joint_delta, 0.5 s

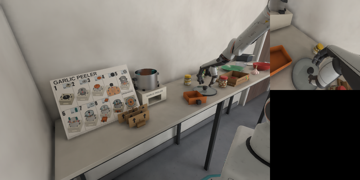R joints 57 7 120 37 35 -81, 432 -389 66, 0 0 -100, 94 -34 0, 49, tips 22 33 176, 34 103 178, 9 103 177, -14 58 93, -30 56 84. Torso joints 401. Base. Camera 172 574 463, 65 -63 -42, -72 -69 -8

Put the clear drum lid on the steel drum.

R498522515560470451485t500510499i500493499m500492499r500500498l500501498 B500500500
